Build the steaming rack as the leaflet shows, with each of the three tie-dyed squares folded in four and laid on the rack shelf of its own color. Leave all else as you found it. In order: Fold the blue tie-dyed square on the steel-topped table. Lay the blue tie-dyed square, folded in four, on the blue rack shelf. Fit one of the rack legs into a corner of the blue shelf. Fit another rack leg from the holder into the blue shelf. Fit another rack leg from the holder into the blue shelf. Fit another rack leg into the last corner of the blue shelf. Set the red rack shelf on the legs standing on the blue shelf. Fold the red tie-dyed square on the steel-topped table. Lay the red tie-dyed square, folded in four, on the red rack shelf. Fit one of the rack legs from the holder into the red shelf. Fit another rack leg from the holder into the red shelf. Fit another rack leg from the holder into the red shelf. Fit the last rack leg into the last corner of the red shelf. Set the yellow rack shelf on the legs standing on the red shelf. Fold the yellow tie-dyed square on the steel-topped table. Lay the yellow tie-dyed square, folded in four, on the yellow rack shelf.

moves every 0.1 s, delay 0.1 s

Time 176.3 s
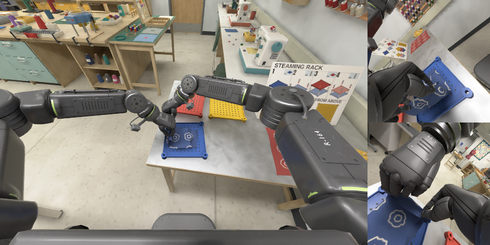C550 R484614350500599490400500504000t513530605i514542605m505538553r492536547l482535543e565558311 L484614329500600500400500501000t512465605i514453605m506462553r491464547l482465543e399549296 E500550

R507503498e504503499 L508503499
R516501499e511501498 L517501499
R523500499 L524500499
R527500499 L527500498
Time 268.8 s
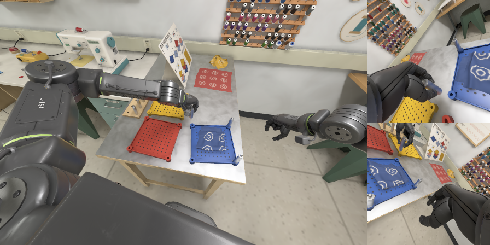C552 R582602317500600500471500596017t512518604i512560605m506536562r492534555l482533550e626544231 L509612353506600506431508428011t513474605i520449605m506451605r492464548l482465543e417550323 E520552

L503524496
L500514498
L499506499500500500500
hold
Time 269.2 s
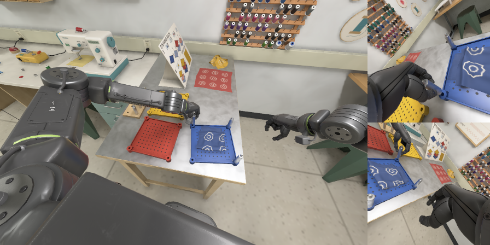C552 R582602317500600500471500596017t512518604i512560605m506536562r492534555l482533550e626544231 L511620351506600506429509430011t513474605i520449605m506451605r492464548l482465543e420555324 E520552

hold
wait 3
L499499500t500490497m499503499r499499499
hold
hold
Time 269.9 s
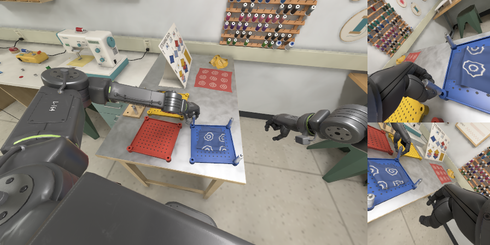C552 R582602317500600500471500596017t512518604i512560605m506536562r492534555l482533550e626544231 L511620352506600506429508430011t513474605i520449605m505451605r491464547l482465543e420556324 E520552

hold
L499501499
L499503499
L499505499
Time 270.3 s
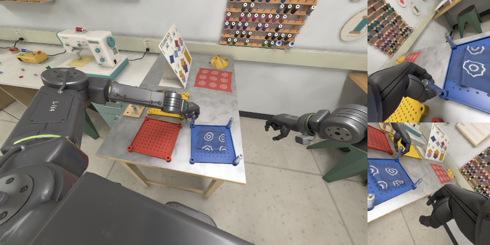C552 R582602317500600500471500596017t512518604i512560605m506536562r492534555l482533550e626544231 L511621352506600506429508430011t513473604i520449605m505451605r491463547l482465543e420556324 E520552

L499506499
L499506500
L499506500
L500506499
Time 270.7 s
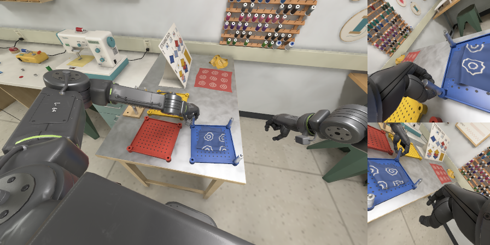C552 R582602317500600500471500596017t512518604i512560605m506536562r492534555l482533550e626544231 L511623352506600506429508430011t513473604i520449605m505451605r491463547l482465543e420557324 E520552

L500506499
L500506499
L499506499
L499505499
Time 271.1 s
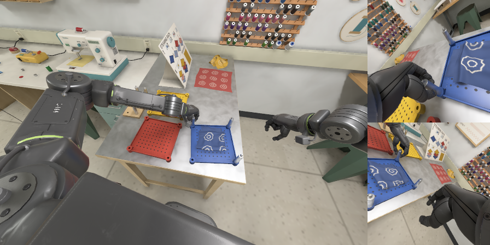C552 R582602317500600500471500596017t512518604i512560605m506536562r492534555l482533550e626544231 L511625352506600506429508430011t512473604i520449605m505451605r491463547l482465543e420558324 E520552

hold
L500499499
hold
hold
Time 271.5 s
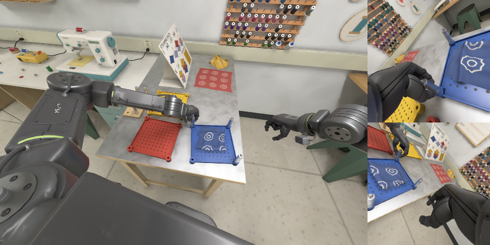C552 R582602318500600500471500596017t512518604i512560605m506536562r492534555l482533550e626544232 L511625352506600506429508430011t512473604i520449605m504450605r491463547l482465543e421559324 E520552

hold
hold
hold
Lt501493498i499505499
L499500499t500498500i500502500m500501500
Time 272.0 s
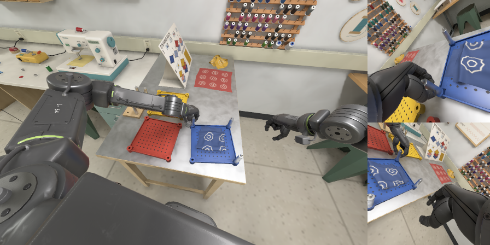C552 R582602318500600500471500596017t512518604i512560605m506536562r492534555l482533550e626544231 L511625352506600506429508430011t512473604i520449605m504450605r491463547l482465543e421558324 E520552

Lt500501500i500499500m500499500
Lt500501500m500498500
Lt500502500i500498500m500498500
Lt500502500i500497500m500497500
Lt500505500i500494500m500493500r500501501l500500501
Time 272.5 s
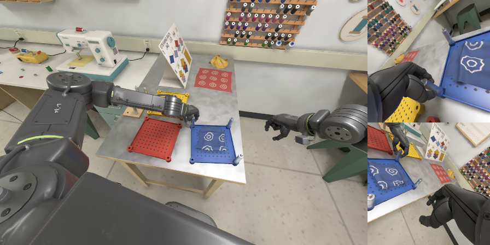C552 R582602317500600500471500596017t512518604i512560605m506536562r492534555l482533550e626544231 L511625352506600506429508430014t512475604i520447606m504448605r491463547l482465543e420559324 E520552

Lt500507500i500492500m500491500r500500503l500501503
Lr500501504
Lm501496500r501503504l501501504
Lr500502504l500500503
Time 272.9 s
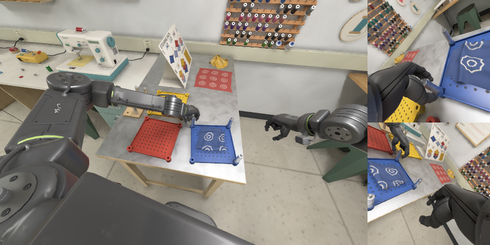C552 R582602317500600500471500596017t512518604i512560605m506536562r492534555l482533550e626544231 L511625352506600506429508430029t512481604i520440606m504440605r491464550l481466545e420559324 E520552

Lr500501504
Lt501501500
Ll501500501
Lr500500501
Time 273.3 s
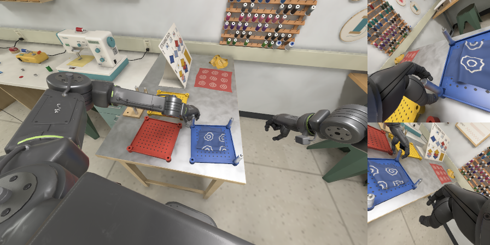C552 R582602317500600500471500596017t512518604i512560605m506536562r492534555l482533550e626544231 L511625352506600506429508430032t513483604i520438606m505439605r491466555l481466548e420559324 E520552

hold
L500498499l500501501
L500493499
L500486499
L499482499
L499480499
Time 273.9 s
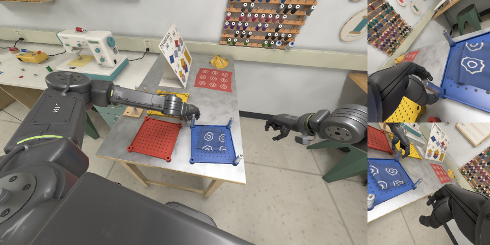C552 R582602317500600500471500596017t512518604i512560605m506536562r492534555l482533550e626544231 L511624352506600506429508430032t513483604i520438606m505439605r491466555l482467550e420558324 E520552

L499480500
L500479500
L500479499
L499480499
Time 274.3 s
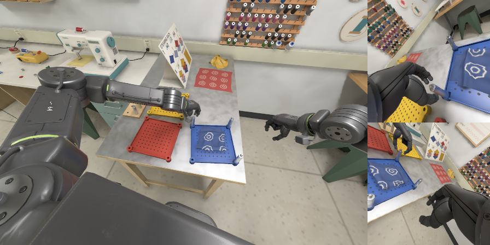C552 R582602317500600500471500596017t512518604i512560605m506536562r492534555l482533550e626544231 L511617352506600506429508430032t513483604i520438606m505439605r491466555l482467550e419554324 E520552

L499486499
hold
hold
hold
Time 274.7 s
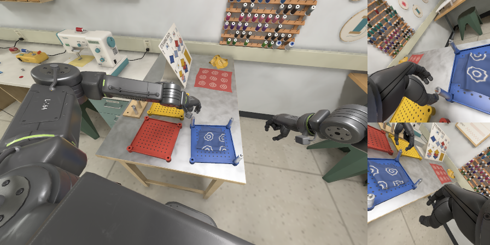C552 R582602317500600500471500596017t512518604i512560605m506536562r492534555l482533550e626544231 L511612352506600506429508430032t513483604i520438606m505439605r491466555l482467550e418552323 E520552

hold
L495497503500498500500
L488493507500496500500
L478488515500493500500e486492493
Re500497501 L469485521500491500500e481490490
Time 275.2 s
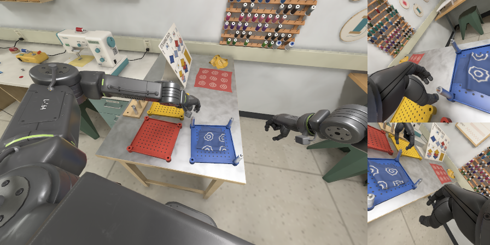C552 R582602317500600500471500596017t512518604i512560605m506536562r492534555l482533550e626544231 L509611353506600506430508429032t513483604i520438606m505439605r491466555l482467550e417552323 E520552

L462483527501489500500e478490487
L458483530501488500500e478492486
L456485531500487500500
L455488532500486500500
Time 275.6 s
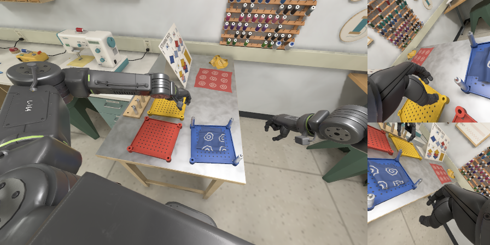C552 R582602317500600500471500596017t512518604i512560605m506536562r492534555l482533550e626544231 L496605363505600507441509420032t513483604i520438606m505439605r491466555l482467550e408548317 E520552

L454493532500486500500
L454496532500486500500
L453499533501486500500
L453500533501485501500
